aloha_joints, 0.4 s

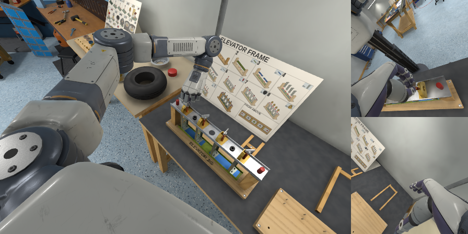R joints 117 89 -67 107 -86 103 -161, 392 -471 556, 0 0 -100, 100 0 0, 96, tips 15 -12 123, 21 106 124, 4 106 125, -13 107 122, -28 104 102. L joints 86 36 -97 71 114 -110 -140, 520 250 227, -1 0 -100, 100 6 -1, 5, tips 16 -38 124, 24 -60 125, 6 -55 124, -9 -41 57, -22 -41 52. Torso joints 855. Base. Camera 113 40 700, 51 34 -79, 56 -83 0
[1.509, 0.625, -1.696, 1.232, 1.992, -1.911, -2.436, 0.05, 0.016, -0.038, 0.124, 0.024, -0.060, 0.125, 0.006, -0.055, 0.124, -0.009, -0.041, 0.057, -0.022, -0.041, 0.052, 2.043, 1.553, -1.170, 1.870, -1.507, 1.790, -2.818, 1.00, 0.015, -0.012, 0.123, 0.021, 0.106, 0.124, 0.004, 0.106, 0.125, -0.013, 0.107, 0.122, -0.028, 0.104, 0.102, 0.855, 0.000, 0.000, 0.000]

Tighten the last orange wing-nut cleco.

[1.509, 0.624, -1.696, 1.235, 1.987, -1.909, -2.426, 0.23, 0.015, -0.028, 0.125, 0.024, -0.066, 0.125, 0.006, -0.065, 0.125, -0.010, -0.040, 0.064, -0.021, -0.039, 0.057, 2.042, 1.555, -1.171, 1.868, -1.506, 1.788, -2.820, 1.00, 0.015, -0.012, 0.123, 0.021, 0.106, 0.124, 0.004, 0.106, 0.125, -0.013, 0.107, 0.122, -0.028, 0.104, 0.102, 0.855, 0.000, 0.000, 0.000]
